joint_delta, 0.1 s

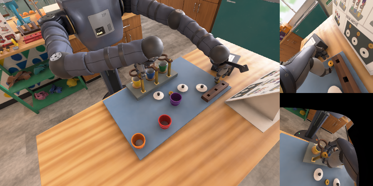R joints 87 13 -80 70 121 -106 -98, 480 -19 166, -1 0 -100, -95 31 1, 18, tips 15 31 124, 24 65 125, 6 64 124, -10 40 64, -21 39 57. L joints 79 19 -82 36 44 -96 107, 699 343 53, 0 1 -100, 0 -100 -1, 36, tips 15 -21 124, 24 -72 125, 6 -72 126, -10 -40 66, -21 -39 60. Torso joints 700. Base. Camera 860 -269 589, -54 32 -78, 61 78 -10

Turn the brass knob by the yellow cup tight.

R500500500501500500501485t501511496i499492498m499494498r500500497l501500499 L500500500501500500500499t500500499i500500500m500500500r500500500l500500500 B500500500
